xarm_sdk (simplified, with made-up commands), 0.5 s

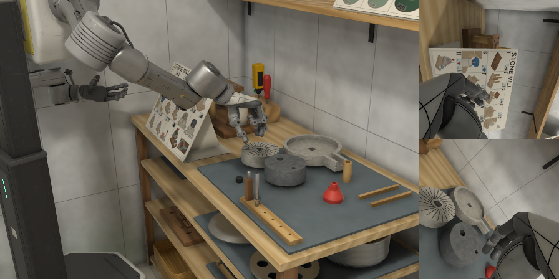R 353 -637 996, 10 -28 -96, 99 -6 12, 37, tips 14 24 134, 26 78 136, 7 77 135, -11 43 71. L 294 62 1035, 20 -85 49, -84 11 53, 104, tips 9 10 133, 25 -112 135, 6 -113 135, -11 -113 131. Base. Camera -582 -1577 1520, 59 72 -37, 76 -65 -3
right.set_servo_cartesian([352.6, -636.7, 996.2, 172.7, 15.6, 84.6])
right.set_gripper_position(302)
right.move_thumb(14.2, 24.3, 134.2)
right.move_index(25.6, 77.7, 135.6)
right.move_middle(6.9, 77.0, 135.2)
right.move_ring(-10.7, 43.5, 71.1)
left.set_servo_cartesian([293.8, 61.6, 1035.2, 46.8, -43.8, 46.2])
left.set_gripper_position(850)
left.move_thumb(8.8, 10.0, 133.1)
left.move_index(24.9, -112.4, 134.9)
left.move_middle(6.5, -112.6, 135.3)
left.move_ring(-11.4, -113.2, 131.3)
base.move(0.0, 0.0, 0.0)

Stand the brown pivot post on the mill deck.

right.set_servo_cartesian([299.1, -678.6, 944.9, 177.8, 16.1, 74.3])
right.set_gripper_position(305)
right.move_thumb(13.9, 24.0, 134.2)
right.move_index(25.6, 77.5, 135.6)
right.move_middle(6.9, 76.6, 135.2)
right.move_ring(-11.5, 43.5, 71.1)
left.set_servo_cartesian([294.0, 61.5, 1035.2, 46.8, -43.7, 46.2])
left.move_thumb(8.8, 9.9, 133.1)
left.move_index(24.9, -112.5, 134.8)
base.move(0.1, 0.0, 0.0)
